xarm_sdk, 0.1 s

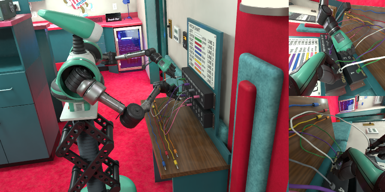R 561 93 934, 72 0 -70, 0 100 0, 2, tips 16 35 124, 16 60 126, 7 45 65, -10 43 58, -22 41 52. L 558 183 1050, 69 4 -72, -6 100 0, 3, tips 13 -32 126, 17 -55 127, 6 -45 65, -10 -42 58, -22 -41 52. Base. Camera 217 -1347 1638, 8 91 -41, 99 -13 -8
right.set_servo_cartesian([560.7, 92.6, 933.8, -179.7, 45.7, -179.9])
right.set_gripper_position(17)
right.move_thumb(15.6, 35.4, 123.8)
right.move_index(15.5, 59.7, 125.8)
right.move_middle(6.7, 44.9, 65.0)
right.move_ring(-9.9, 42.7, 57.5)
right.move_little(-22.0, 40.7, 52.3)
left.set_servo_cartesian([558.3, 183.2, 1050.3, 179.9, 43.9, -176.8])
left.set_gripper_position(26)
left.move_thumb(13.3, -32.1, 125.6)
left.move_index(16.7, -55.1, 126.5)
left.move_middle(6.4, -44.8, 64.9)
left.move_ring(-10.1, -42.2, 58.1)
left.move_little(-22.1, -41.4, 52.3)
base.move(0.0, 0.0, 0.0)

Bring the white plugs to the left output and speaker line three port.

right.set_servo_cartesian([562.8, 92.7, 934.4, -179.7, 44.6, -179.4])
right.set_gripper_position(0)
right.move_thumb(16.4, 42.1, 121.7)
right.move_index(16.9, 52.3, 123.7)
right.move_middle(6.6, 45.0, 65.2)
right.move_ring(-10.0, 42.8, 56.7)
right.move_little(-21.8, 40.7, 52.3)
left.set_servo_cartesian([560.6, 183.3, 1050.8, 180.3, 43.5, -175.2])
left.set_gripper_position(0)
left.move_thumb(16.6, -47.1, 121.6)
left.move_index(17.8, -45.8, 123.5)
left.move_middle(6.4, -44.8, 64.5)
left.move_ring(-10.1, -42.2, 58.2)
left.move_little(-21.3, -41.2, 51.7)
